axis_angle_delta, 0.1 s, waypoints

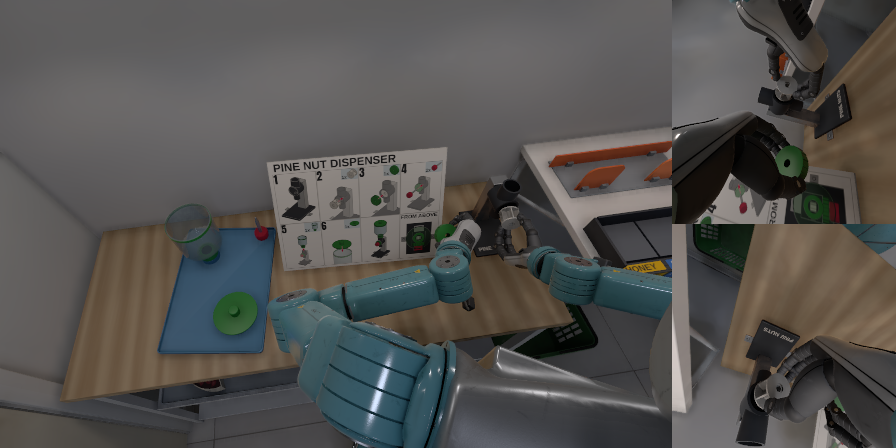R 529 49 142, 94 32 -7, -16 26 -95, 36, tips 15 21 124, 21 71 125, 4 72 126. L 465 178 122, 47 34 -82, -85 42 -31, 44, tips 15 -16 124, 21 -75 125, 4 -75 125. Base. Camera -25 243 836, 50 23 -84, 37 -93 -3

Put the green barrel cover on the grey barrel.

right position: 0.5 0.0 -0.1; rotation: 0.08 0.44 0.89 1.1; gripper: 2.1; thumb: 0.1 1.9 -0.4; index: -0.1 -1.1 -0.2; middle: 0.0 -0.7 -0.2
left position: 0.0 0.0 0.0; gripper: 3.0; thumb: 0.2 -2.9 -0.7; index: -0.1 2.0 -0.5; middle: 0.0 1.1 -0.3
base: 0.0 0.0 0.0
